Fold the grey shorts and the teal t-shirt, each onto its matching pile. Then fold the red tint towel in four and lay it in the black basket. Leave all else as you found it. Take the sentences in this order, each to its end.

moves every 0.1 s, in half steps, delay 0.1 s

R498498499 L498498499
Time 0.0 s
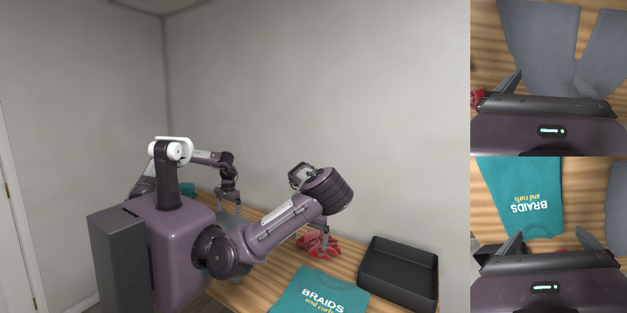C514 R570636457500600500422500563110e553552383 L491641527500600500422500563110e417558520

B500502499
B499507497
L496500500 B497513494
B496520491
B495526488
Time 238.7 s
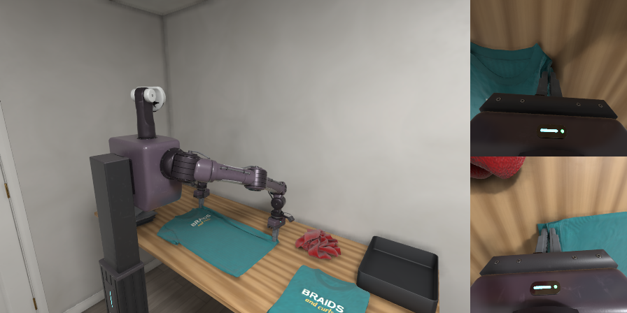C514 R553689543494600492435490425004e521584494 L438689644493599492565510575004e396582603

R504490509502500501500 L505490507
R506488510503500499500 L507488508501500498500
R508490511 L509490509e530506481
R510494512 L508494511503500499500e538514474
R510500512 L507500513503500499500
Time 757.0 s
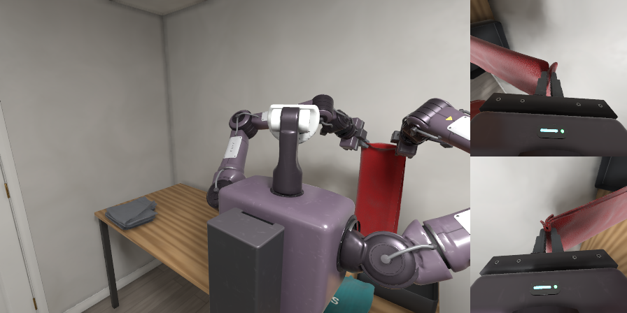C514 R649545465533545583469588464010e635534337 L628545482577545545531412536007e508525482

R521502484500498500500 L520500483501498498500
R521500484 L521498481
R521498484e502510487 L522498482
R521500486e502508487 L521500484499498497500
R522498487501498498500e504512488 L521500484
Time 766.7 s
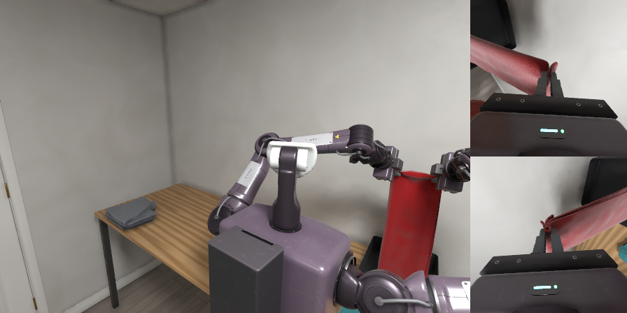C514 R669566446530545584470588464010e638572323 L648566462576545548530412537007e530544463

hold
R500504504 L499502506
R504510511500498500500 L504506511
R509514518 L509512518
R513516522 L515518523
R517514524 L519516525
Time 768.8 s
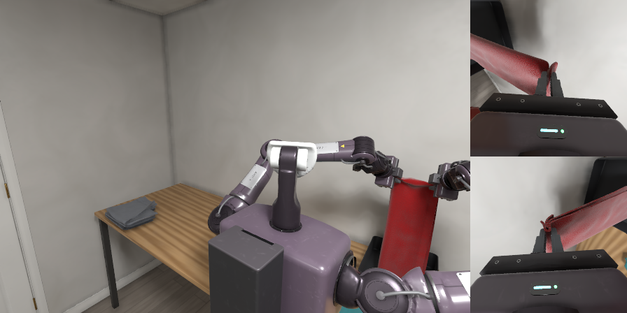C514 R679578458530545584471588463010e641571330 L658578475576545548530412536007e535551467

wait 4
R495498497 L494498499
R492498494 L491498496
R487496487 L486496488
R481496479 L479498479
R475498474498502499500 L475500474
R474498471 L473498473498500499500
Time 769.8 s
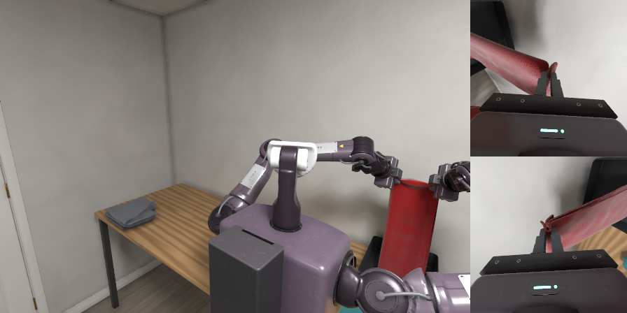C514 R677578456530545584471588463010e641572328 L656578472576545548530412536007e534550467

R473498473 L473498473
R473500473 L473500473
R475502474 L476502472
R479508479 L479506479
R485514486 L485514486e498498499
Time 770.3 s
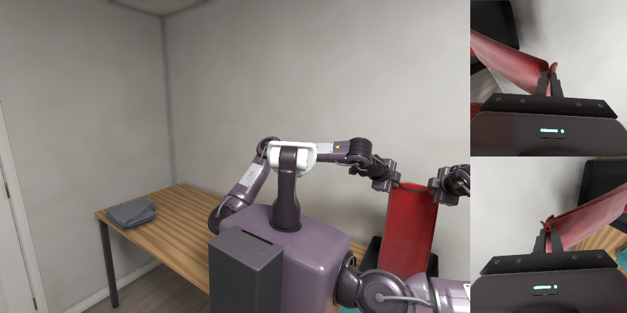C514 R670578448531545584470588463010e640577322 L650578465576545547530412537007e532548468

R488516492 L490518493
R493516496 L493516496
R495508497 L495508497
hold
hold
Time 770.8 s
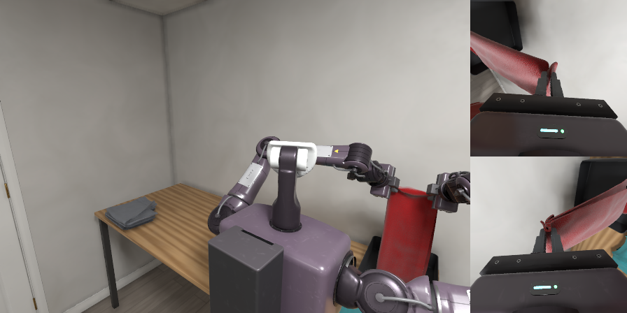C514 R669582446531545584470588463010e640580320 L648582462576545547530412537007e532548468

R496498500
L496498500
hold
hold
R497498501
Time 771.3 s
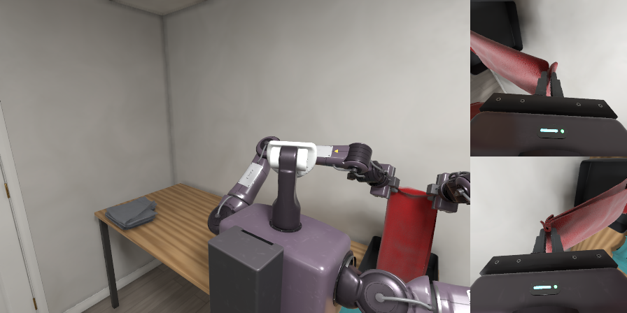C514 R668582446531545584470588463010e640580319 L648582462576545547530412537007e532548468

hold
R496498500
hold
hold
hold
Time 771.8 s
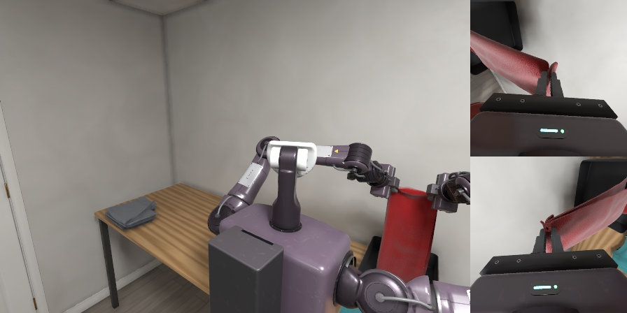C514 R669582446531545584470588463010e640580320 L648582462576545547530412537007e532548468

hold
hold
hold
hold
R497492501 L497492501
R499484502 L499484502
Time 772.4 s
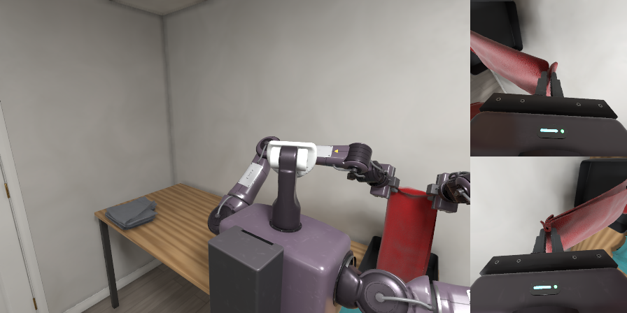C514 R669582446531545584470588463010e640580320 L648582462576545547530412537007e532548468

R498476504 L500478504
R500470504503500499500 L500472504501500498500
R501468507 L501468507
R502468505e496476509 L502468505
R497470501e496478509 L497470501
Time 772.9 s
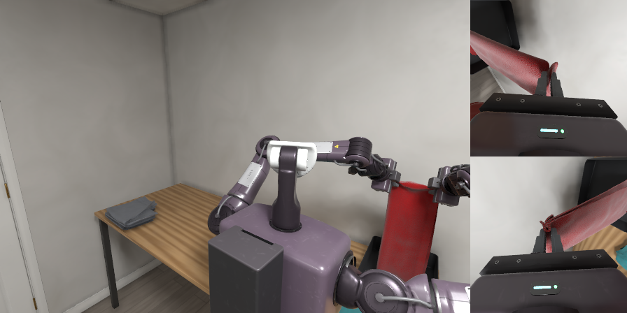C514 R670576447531544584470589464010e640577322 L649576464576545547530412536007e531547467

R492472494 L491472496
R486474488 L486474488
R483474485 L483476485
R480484481 L480482481
R479490480 L480490481
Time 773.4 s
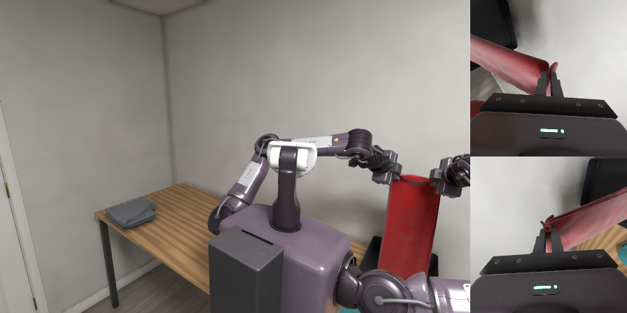C514 R668569445531544584471589464010e639574322 L648569462576545547530412536007e530545465

R482494482e504514497 L484496483
R488496487e504512500 L486496488
R492500494e500502500 L492498494
R494498499 L494498499
hold
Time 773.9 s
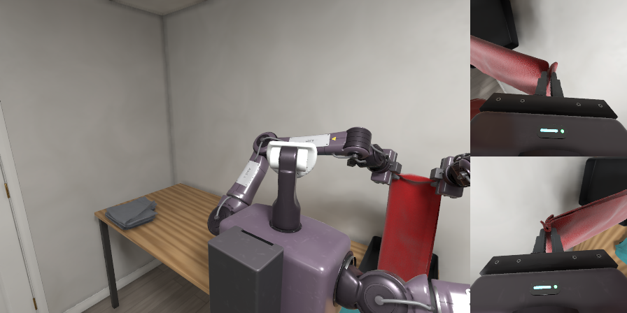C514 R665568441531544584470589464010e639576320 L645568458576545547529412536007e529544464

L496498500
hold
hold
hold
hold
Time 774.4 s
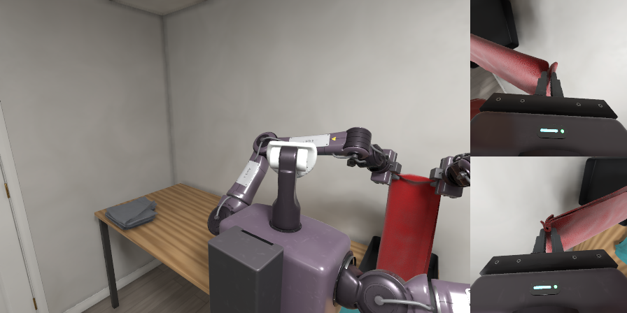C514 R665568441531544584471589464010e638576320 L644568458576545547530412536007e529544464

hold
hold
hold
hold
hold
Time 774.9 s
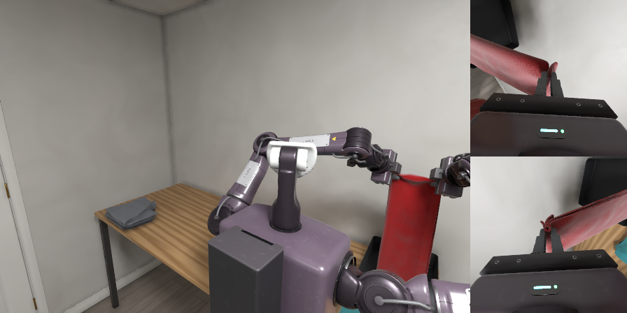C514 R665568441531544584471589464010e638576320 L644568458576545547530412536007e529544464

hold
hold
hold
hold
hold
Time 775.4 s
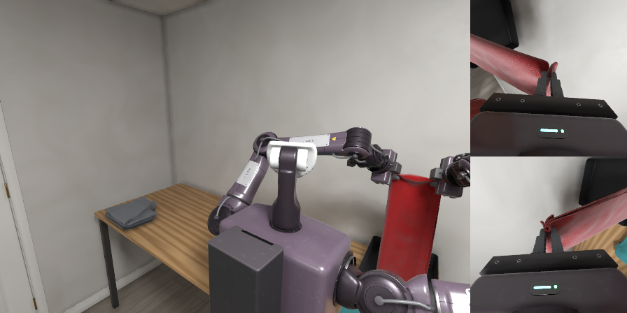C514 R665568441531544584471589464010e638576320 L644568458576545547530412536007e529544464

hold
hold
hold
hold
hold
R498506504497498501500 L499504502
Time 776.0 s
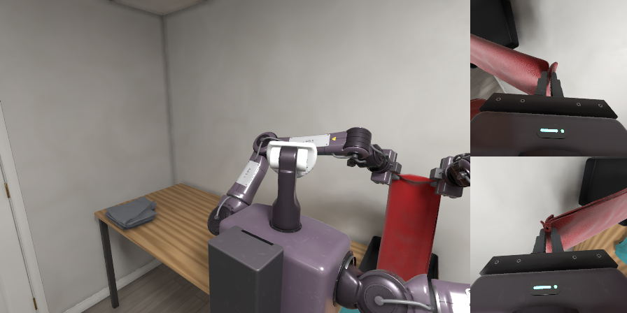C514 R665568441531544584471589464010e638576320 L644568458576545547530412536007e529544464

R501512507 L504512506
R508518515 L509518513498498499500
R513520520 L513522520e509508504
R515518523 L515520523
R517516524 L514516525
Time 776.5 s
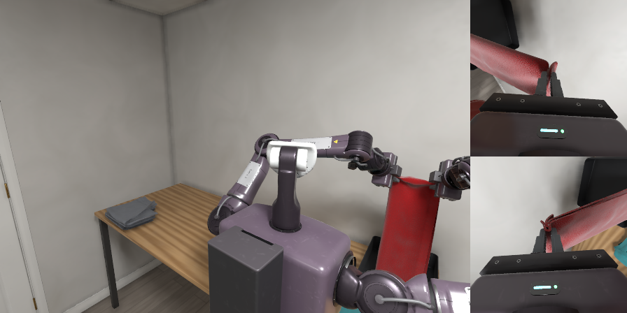C514 R667572444530546584470588463010e639576321 L647572461576545547529412537007e531545465

R516520521 L515518523
R513522520 L513524522
R513524520 L513526520
R513524520 L513524520
R513524520 L513524520
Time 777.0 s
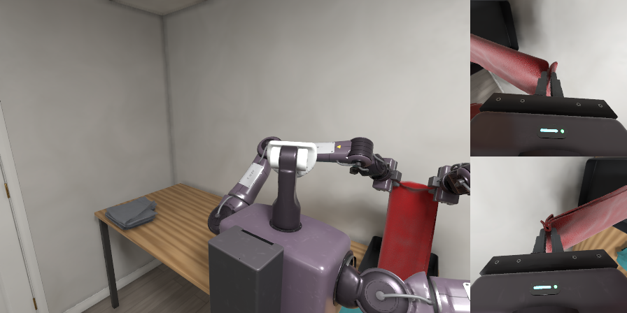C514 R672578450530546584470588463010e641576325 L652578467576545547529412537007e533549467

R513526520 L513524520
R513526518 L513524520
R513524518 L511526519
R513524520 L511526519
R511526519 L513524520
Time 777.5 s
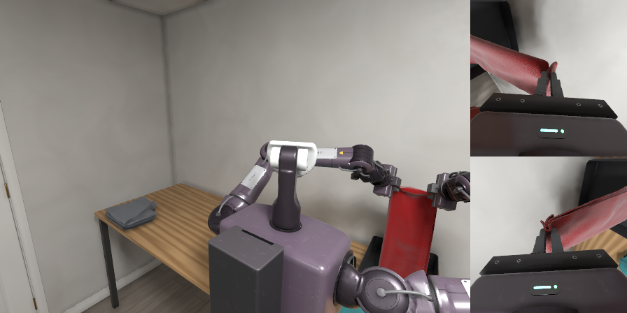C514 R677586456530545584470588463010e643577328 L657586473576545547529412537007e536553470

R511526519 L513526520
R513524518 L511524519
R511518514 L509518513e510510498
R504512511e501492512 L506512510
R500504504e500492509 L500504504
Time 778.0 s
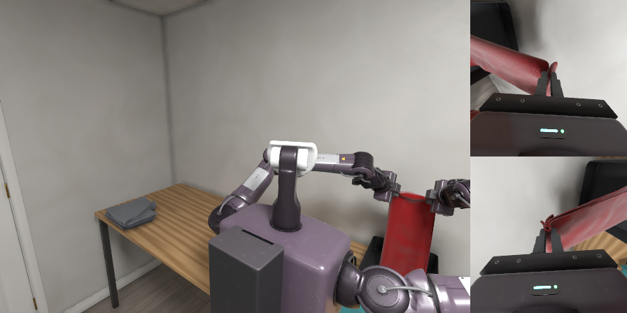C514 R681594462530546584470588463010e644578331 L661594478576545547529412537007e538557471

hold
hold
hold
hold
hold
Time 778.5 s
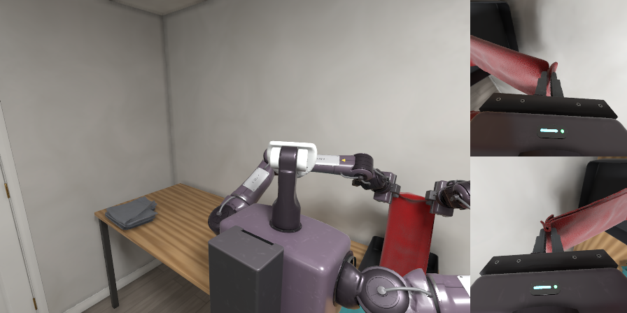C514 R682594462530545584470588463010e644577332 L661594479576545547529412537007e538557471

hold
hold
hold
hold
hold
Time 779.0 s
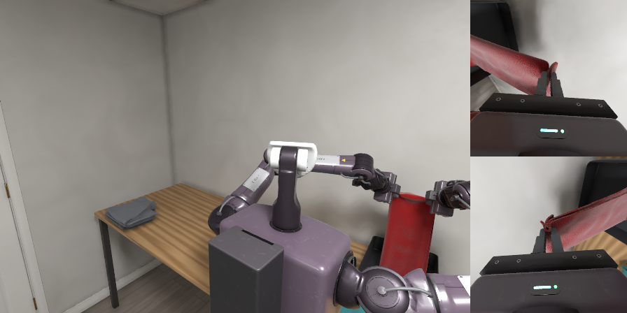C514 R682594462530545584470588463010e644577332 L661595479576545547529412537007e538557471

hold
hold
hold
hold
hold
